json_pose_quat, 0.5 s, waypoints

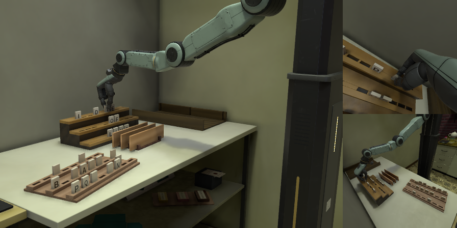R 891 -69 140, -3 -2 -100, 100 -2 -3, 0, tips 20 42 149, 22 68 151, 8 53 78, -13 51 69. Base. Camera -456 1198 477, 59 -78 -20, -80 -60 1
{"arm": {"position": [0.891, -0.069, 0.140], "rotation": [0.002, -0.715, -0.699, 0.018], "gripper": 0.000, "thumb": [0.020, 0.042, 0.149], "index": [0.022, 0.068, 0.151], "middle": [0.008, 0.053, 0.078], "ring": [-0.013, 0.051, 0.069]}, "base": [0.000, 0.000, 0.000]}

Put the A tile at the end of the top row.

{"arm": {"position": [0.888, -0.066, 0.158], "gripper": 0.009, "thumb": [0.020, 0.036, 0.149], "index": [0.021, 0.075, 0.151], "middle": [0.008, 0.052, 0.081], "ring": [-0.013, 0.050, 0.074]}}
